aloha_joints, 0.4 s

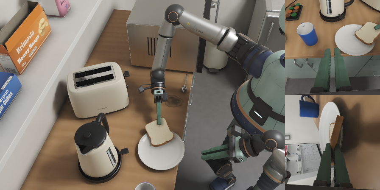R joints -53 128 -7 107 62 48 -75, 430 -262 50, 49 77 -40, -18 -36 -91, 4. L joints 65 42 -57 134 -129 73 41, 435 32 200, 59 -54 -59, -68 -74 0, 7. Torso joints 383. Camera 825 357 1084, -31 -58 -75, -85 53 -6
[1.130, 0.728, -0.996, 2.346, -2.251, 1.278, 0.724, 0.09, -0.921, 2.227, -0.124, 1.861, 1.085, 0.840, -1.306, 0.05, 0.383]

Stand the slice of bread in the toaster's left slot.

[1.129, 0.731, -0.994, 2.349, -2.251, 1.277, 0.724, 0.11, -0.808, 2.246, -0.185, 1.907, 1.079, 0.791, -1.308, 0.08, 0.384]
